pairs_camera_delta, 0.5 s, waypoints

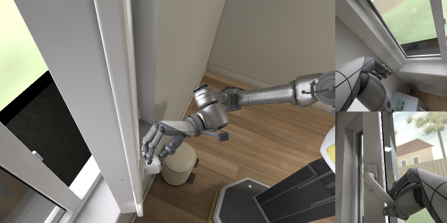R -44 130 571, -57 82 -7, -71 -54 -45, 3, tips 16 36 136, 25 57 134, 6 54 134, -11 54 132. L 131 266 225, -7 58 81, 93 -26 27, 104, tips 9 10 133, 25 -112 135, 6 -113 135, -11 -113 131. Camera 1822, 8 -58 -81

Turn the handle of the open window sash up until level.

R: position x=-1 y=-46 z=-14 rotation rx=+20.1 ry=-0.9 rz=+2.9 grip=-3 thumb thumb_x=+6 thumb_y=+42 thumb_z=-21 index index_x=-3 index_y=-16 index_z=-8 middle middle_x=-1 middle_y=-7 middle_z=-5 ring ring_x=+0 ring_y=-1 ring_z=+0 | L: position x=-1 y=-2 z=+1
